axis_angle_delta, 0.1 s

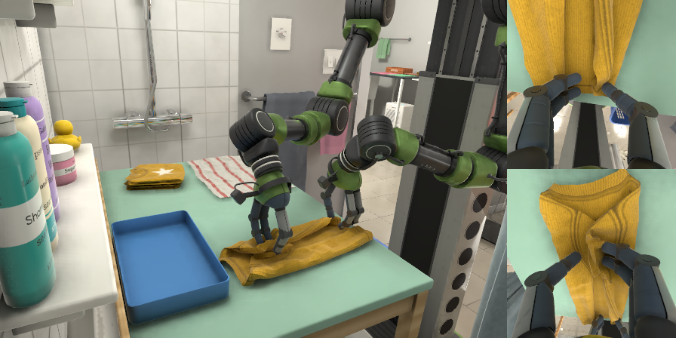R 579 130 843, 0 8 -100, 11 -99 -8, 29, tips 0 -24 145, 12 23 146, -12 22 147. L 363 78 831, 0 -3 -100, 13 -99 3, 30, tips 0 24 146, 12 -23 147, -12 -23 147. Base. Camera 895 693 1238, -41 -85 -34, -91 42 3

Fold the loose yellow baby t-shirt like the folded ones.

right position: -0.2 1.6 0.1; rotation: -0.90 0.09 0.43 0.2; gripper: 3.0; thumb: 0.0 0.0 0.0; index: 0.0 0.0 0.0; middle: 0.0 0.1 0.0
left position: -0.2 1.4 0.0; rotation: 0.80 -0.02 0.60 0.8; gripper: 3.0; thumb: 0.0 0.0 0.0; index: 0.0 0.0 0.0; middle: 0.0 0.0 0.0
base: 0.0 0.0 0.0
